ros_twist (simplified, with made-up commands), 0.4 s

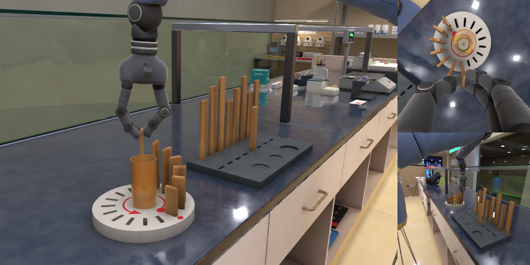R 746 193 184, 4 4 -100, 77 64 6, 3, tips 0 -14 176, 15 12 177, -15 11 178. Base. Camera 222 863 423, 46 -84 -28, -87 -49 2

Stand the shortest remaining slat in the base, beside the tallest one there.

twist: {linear: {x: -0.001, y: 0.002, z: -0.022}, angular: {x: -0.03, y: -0.01, z: 0.00}}
gripper: {position: 0.000}
thumb: {thumb_x: 0.000, thumb_y: 0.000, thumb_z: 0.000}
index: {index_x: 0.000, index_y: 0.000, index_z: 0.000}
middle: {middle_x: 0.000, middle_y: 0.000, middle_z: 0.000}
cmd_vel: {linear: {x: 0.000, y: 0.000}, angular: {z: 0.000}}
